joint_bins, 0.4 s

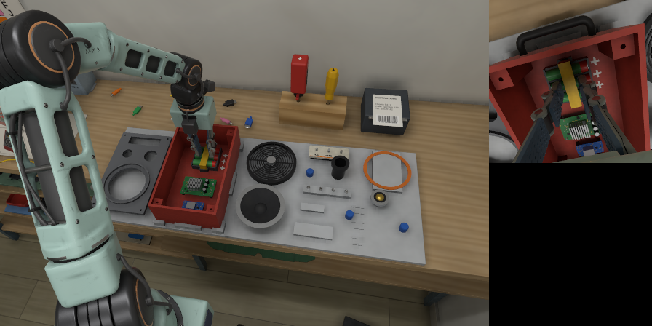R joints -26 41 -30 105 30 43 -20, 516 20 67, 0 1 -100, -2 -100 -1, 26. Torso joints 397. Base. Camera -47 -259 862, 55 17 -82, 17 -98 -9

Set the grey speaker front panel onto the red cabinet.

124 120 124 128 123 135 133 48 128 128 128 128
